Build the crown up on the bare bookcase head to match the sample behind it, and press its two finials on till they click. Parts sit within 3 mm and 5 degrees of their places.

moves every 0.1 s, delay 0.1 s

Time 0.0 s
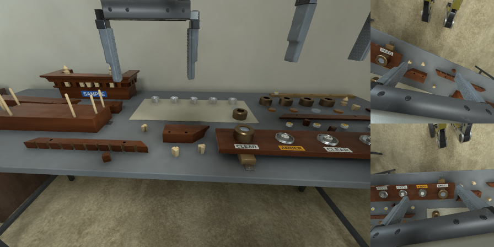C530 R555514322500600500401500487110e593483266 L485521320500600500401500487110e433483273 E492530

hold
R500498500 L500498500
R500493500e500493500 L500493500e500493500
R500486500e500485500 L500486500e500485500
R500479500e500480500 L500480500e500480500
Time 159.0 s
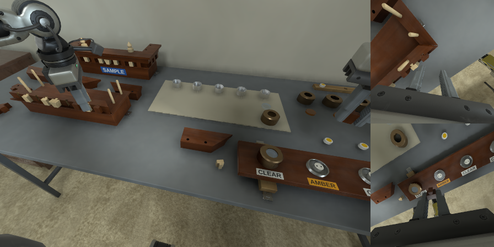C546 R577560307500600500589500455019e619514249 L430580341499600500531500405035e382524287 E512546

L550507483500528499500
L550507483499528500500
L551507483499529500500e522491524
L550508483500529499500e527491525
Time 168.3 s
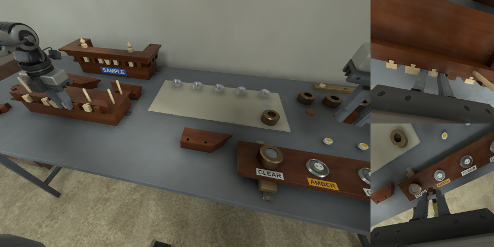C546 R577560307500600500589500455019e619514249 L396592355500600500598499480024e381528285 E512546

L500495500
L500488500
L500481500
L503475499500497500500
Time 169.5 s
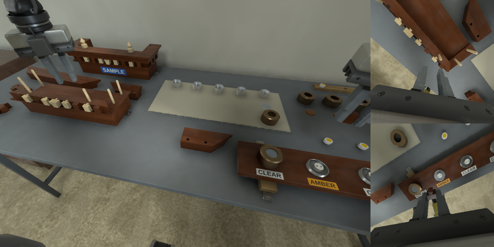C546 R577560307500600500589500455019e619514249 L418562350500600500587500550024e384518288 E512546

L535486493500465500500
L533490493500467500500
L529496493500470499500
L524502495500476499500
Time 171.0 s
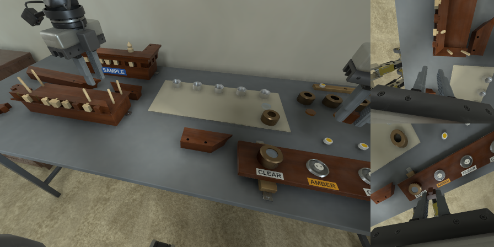C546 R577560307500600500589500455019e619514248 L437561346500600500538500593024e390514293 E512546

B483500480
B471501465
B460502452
R500499498 L501499499 B452502441
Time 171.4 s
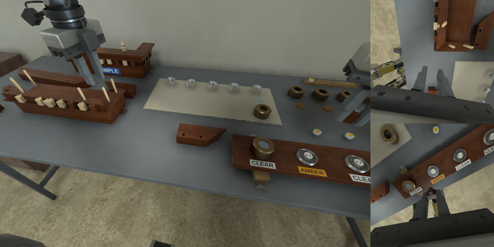C546 R577560307500600500589500455019e619514243 L437561346500600500538500593024e390514292 E512546

R500499498 B446503434
R501500499 L501499500 B442504429
L500500500 B441504428
B443504430
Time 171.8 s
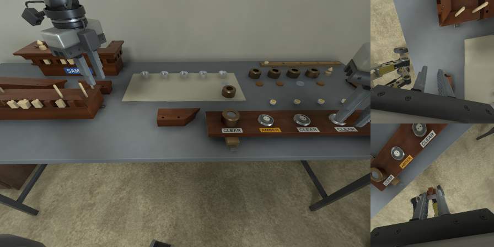C546 R578560307500600500589500455019e619514242 L438561347499600500538500593024e391514293 E512546

B447503436
B454503444
R499500501499500500500 B463502454
L499501501 B473501466
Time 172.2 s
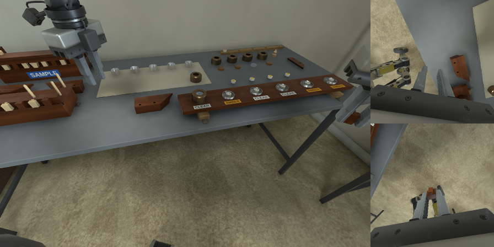C546 R578560307500600501589500455019e619514245 L438561347499600500538500593024e391514294 E512546

L499501501 B485500480
hold
R499501502 L498501501
hold
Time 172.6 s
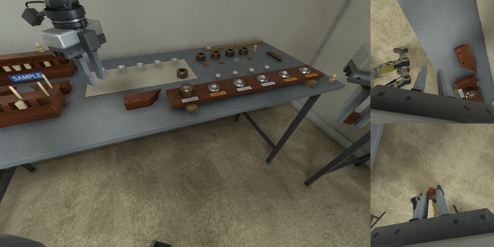C546 R577560307500600500589500455019e619514249 L437561346499600500538500593024e389514293 E512546

hold
hold
hold
hold
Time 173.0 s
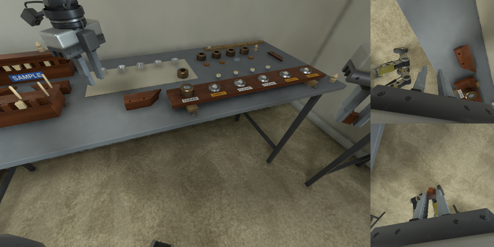C546 R577560307500600500589500455019e619514249 L437561346500600500538500593024e389514293 E512546

B501500499
B506500495
B513500489
B521500482
B528499476
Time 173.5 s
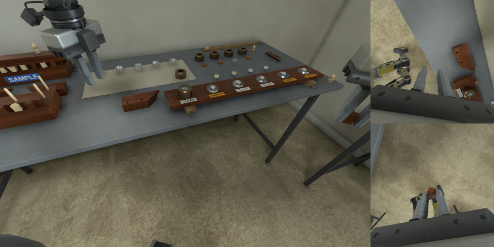C546 R577560307500600500589500455019e620514249 L437561346500600500538500593024e390514295 E512546

B535499470
R501501500 L501500501 B541499464
B547498459
B553498454
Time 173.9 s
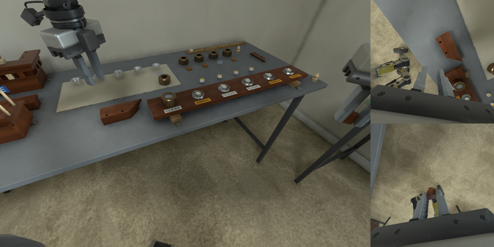C546 R577560307500600500589500455019e620514249 L437561346500600500538500593024e392514298 E512546

B557497450
L501501501 B561497447
L501500500 B565497444
R501500500 B568497441
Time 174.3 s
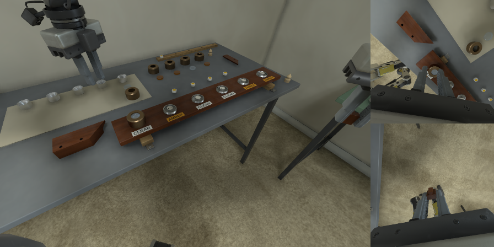C546 R577560307500600500589500455019e620514250 L437561347500600500538500593024e392514299 E512546

B569496440
B570496439
B570496439
B569496439
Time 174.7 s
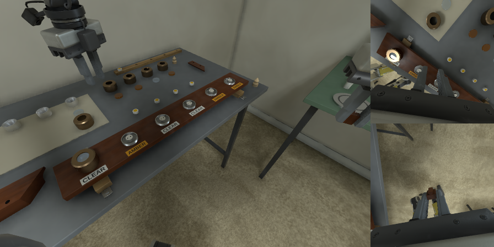C546 R577560307500600500589500455019e621514249 L437561346500600500538500593024e392514299 E512546

B568496441
B566496443
B563496445
B559497448
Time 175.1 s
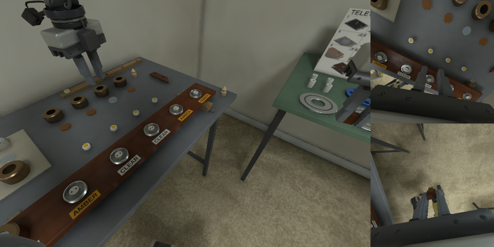C546 R577560307500600500589500455019e621514249 L437561346500600500538500593024e392514298 E512546

B554498452
B549498457
B544499462
B538499468
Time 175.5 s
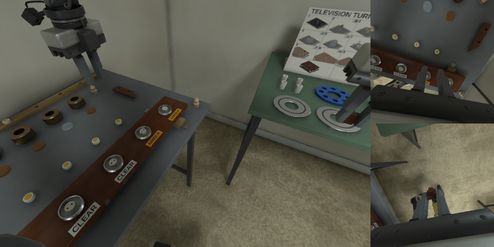C546 R577560307500600500589500455019e620514249 L437561346500600500538500593024e391514297 E512546

R499500500 B531499473
B523499479
B516500486
R499499500 L498500498 B509500493
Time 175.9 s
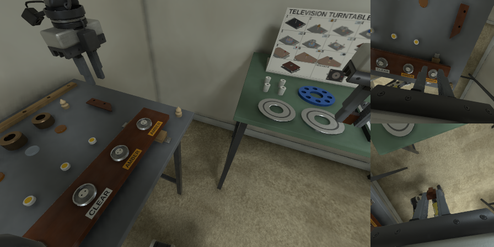C546 R577560307500600500589500455019e619514249 L437561346499600500538500593024e390514294 E512546

R499499500 L498500499
hold
hold
hold
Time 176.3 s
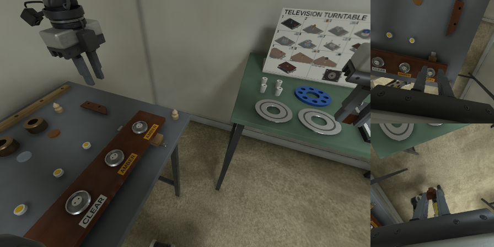C546 R577560307500600500589500455019e619514249 L437561346500600500538500593024e389515293 E512546

hold
L497503503
L492506506500500500528
L486512511
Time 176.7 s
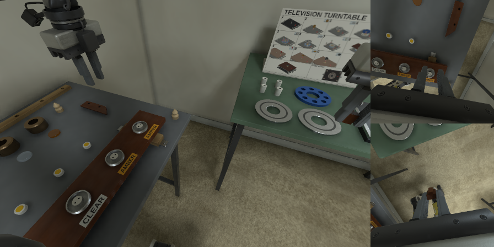C546 R577560307500600500589500455019e619514249 L435562348500600500538500593044e389515293 E512546

L480517516
L475521520
L472523523
L471525524
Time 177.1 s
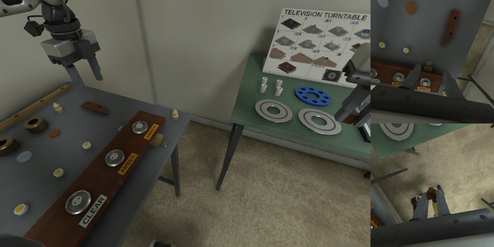C546 R577560307500600500589500455019e619514249 L425571356500600500538500593052e389519294 E512546

L471525524
L471525525
L471525525
L470525524
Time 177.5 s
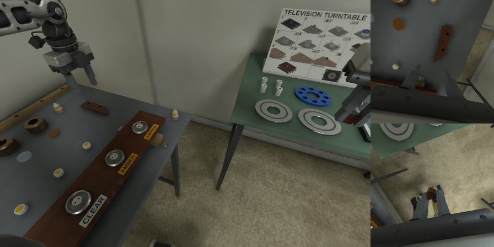C546 R577560307500600500589500455019e619514249 L412582367500600500538500593052e392523298 E512546

L471524523
L474521521
L479518519
L485513514
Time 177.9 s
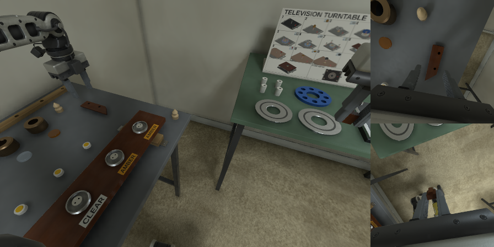C546 R577560307500600500589500455019e619514249 L400592376500600500538500593052e398529305 E512546

L491508508
L496503503
L499501501
hold
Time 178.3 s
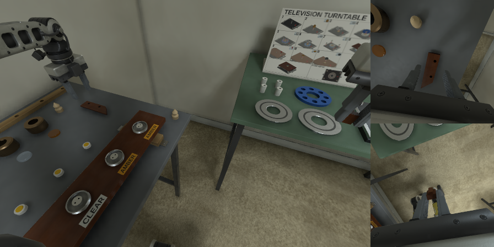C546 R577560307500600500589500455019e619514249 L398594378500600500538500593052e401531307 E512546

hold
L504505499
L508512497
L511521496
L512527495
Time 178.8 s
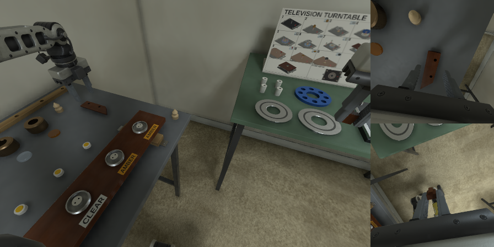C546 R577560307500600500589500455019e619514249 L401599377499600500538500593052e400532306 E512546

L509528496e502507500
L505524498
L502515499
L501509500500500499500
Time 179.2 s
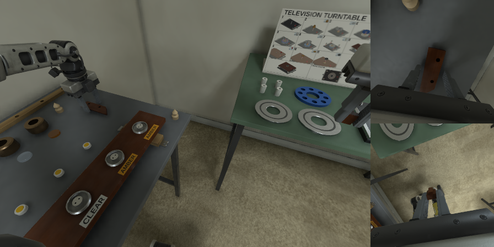C546 R577560307500600500589500455019e619514249 L404610376499600500538500593052e400535307 E512546

hold
hold
L500500500
L500500500500500500460
L500500500500500500460
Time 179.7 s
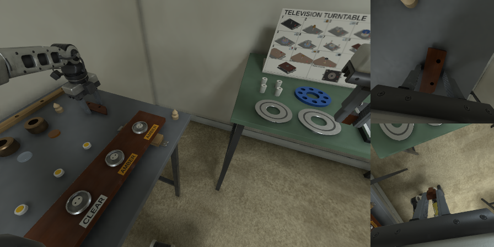C546 R577560307500600500589500455019e619514249 L404611376500600500538500593052e401536307 E512546

L500500500500500500462
hold
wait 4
L500496500
L501491499
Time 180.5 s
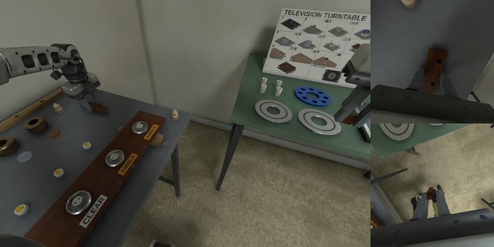C546 R577560307500600500589500455019e619514249 L404610376500600500538500593035e401536307 E512546

L504483498
L509476497
L518469496
L525465494
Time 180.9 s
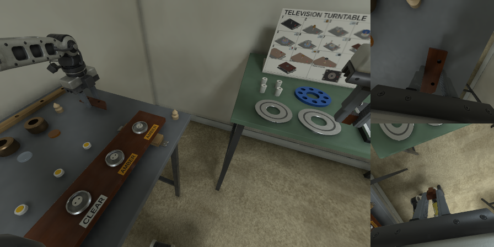C546 R577560307500600500589500455019e619514249 L408600375500600500538500593035e398531305 E512546

L529462492
L532462492
L533462492
L534462491
